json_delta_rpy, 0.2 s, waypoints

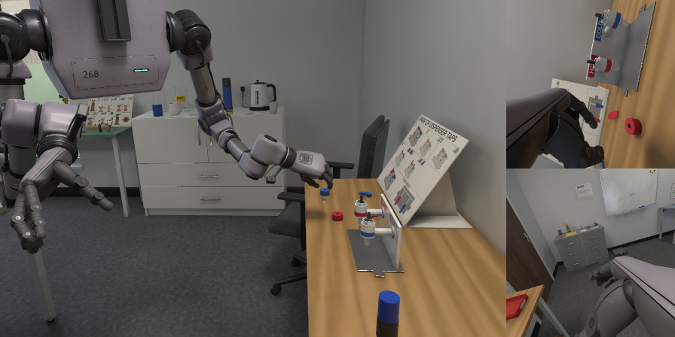R 455 -211 289, 68 30 -67, 38 -93 -3, 96, tips 15 -12 123, 26 105 124, 5 106 125, -16 106 122, -40 102 103. L 276 515 117, -14 66 -74, -89 -41 -20, 15, tips 15 -25 124, 22 -67 126, 5 -44 74, -11 -40 66, -27 -38 59. Base. Camera 1054 -288 525, -78 55 -30, 58 81 -5

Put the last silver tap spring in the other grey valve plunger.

{"right": {"position": {"x": 0.5, "y": -0.1, "z": 0.1}, "rotation": {"roll": -0.1, "pitch": 0.0, "yaw": -0.1}}, "left": {"position": {"x": -74.7, "y": 57.2, "z": -45.2}, "rotation": {"roll": -0.1, "pitch": 0.2, "yaw": -0.5}, "grip": 0.15, "thumb": {"thumb_x": 0.1, "thumb_y": 0.0, "thumb_z": 0.0}, "index": {"index_x": 0.2, "index_y": 0.8, "index_z": 0.6}, "middle": {"middle_x": 0.0, "middle_y": -0.1, "middle_z": -0.5}, "ring": {"ring_x": -0.1, "ring_y": -0.1, "ring_z": -0.3}, "little": {"little_x": -0.3, "little_y": 0.1, "little_z": -1.1}}, "base": {"forward": 0.0, "left": 0.3, "turn_left": 0.0}}
